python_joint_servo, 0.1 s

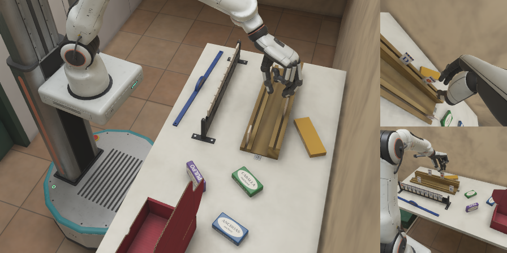R joints -22 21 94 -57 39 29, 737 163 173, 13 -32 -94, 98 16 8, 28, tips 21 42 177, 34 91 178, 9 91 178, -14 57 93, -30 55 85. Torso joints 503. Base. Camera 934 -836 1118, -31 58 -75, 89 45 -2
arm.servo_j([-0.376, 0.375, 1.643, -0.993, 0.683, 0.508])
arm.gripper.move(0.028)
arm.move_thumb(0.021, 0.042, 0.177)
arm.move_index(0.034, 0.091, 0.178)
arm.move_middle(0.009, 0.091, 0.178)
arm.move_ring(-0.014, 0.057, 0.093)
arm.move_little(-0.030, 0.055, 0.085)
torso.move(0.503)
base.move(0.000, 0.000, 0.000)

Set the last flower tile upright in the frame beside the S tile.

arm.servo_j([-0.384, 0.466, 1.565, -1.031, 0.661, 0.562])
arm.move_little(-0.030, 0.056, 0.085)
